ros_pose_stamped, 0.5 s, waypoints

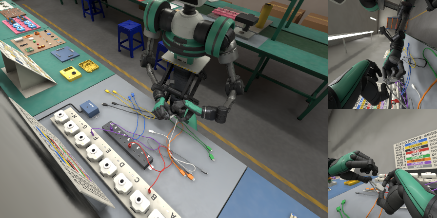R 461 193 96, 28 86 -43, 84 -1 54, 4, tips 18 33 107, 18 59 108, 6 45 62, -10 42 56, -22 42 51. L 457 205 141, 64 -55 -53, 28 82 -51, 11, tips 18 -28 106, 17 -65 108, 6 -43 74, -10 -40 66, -22 -39 59. Base. Camera 962 447 796, -58 -34 -74, -56 82 6
right_pose: {position: {x: 0.4612, y: 0.1926, z: 0.0961}, orientation: {x: -0.494, y: -0.687, z: -0.509, w: 0.159}}
right_gripper: {position: 0.0043}
right_thumb: {thumb_x: 0.0179, thumb_y: 0.0330, thumb_z: 0.1068}
right_index: {index_x: 0.0181, index_y: 0.0594, index_z: 0.1082}
right_middle: {middle_x: 0.0062, middle_y: 0.0452, middle_z: 0.0625}
right_ring: {ring_x: -0.0097, ring_y: 0.0422, ring_z: 0.0563}
right_little: {little_x: -0.0219, little_y: 0.0418, little_z: 0.0511}
left_pose: {position: {x: 0.4575, y: 0.2053, z: 0.1408}, orientation: {x: 0.030, y: 0.875, z: -0.302, w: 0.376}}
left_gripper: {position: 0.0106}
left_thumb: {thumb_x: 0.0178, thumb_y: -0.0284, thumb_z: 0.1063}
left_index: {index_x: 0.0175, index_y: -0.0649, index_z: 0.1076}
left_middle: {middle_x: 0.0064, middle_y: -0.0432, middle_z: 0.0741}
left_ring: {ring_x: -0.0098, ring_y: -0.0400, ring_z: 0.0658}
left_little: {little_x: -0.0215, little_y: -0.0391, little_z: 0.0594}
base: {forward: 0.0000, left: 0.0000, turn_left: 0.000}

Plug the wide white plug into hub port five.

right_pose: {position: {x: 0.4614, y: 0.1918, z: 0.0955}, orientation: {x: -0.494, y: -0.687, z: -0.509, w: 0.160}}
right_gripper: {position: 0.0000}
right_thumb: {thumb_x: 0.0197, thumb_y: 0.0511, thumb_z: 0.0962}
right_index: {index_x: 0.0222, index_y: 0.0419, index_z: 0.0974}
right_middle: {middle_x: 0.0063, middle_y: 0.0448, middle_z: 0.0630}
right_ring: {ring_x: -0.0098, ring_y: 0.0416, ring_z: 0.0567}
right_little: {little_x: -0.0216, little_y: 0.0418, little_z: 0.0512}
left_pose: {position: {x: 0.4594, y: 0.1886, z: 0.1124}, orientation: {x: 0.020, y: 0.884, z: -0.307, w: 0.351}}
left_gripper: {position: 0.0100}
left_thumb: {thumb_x: 0.0177, thumb_y: -0.0286, thumb_z: 0.1060}
left_index: {index_x: 0.0175, index_y: -0.0640, index_z: 0.1071}
left_middle: {middle_x: 0.0063, middle_y: -0.0432, middle_z: 0.0750}
left_ring: {ring_x: -0.0099, ring_y: -0.0407, ring_z: 0.0655}
left_little: {little_x: -0.0206, little_y: -0.0395, little_z: 0.0595}
base: {forward: 0.0002, left: 0.0006, turn_left: -0.001}
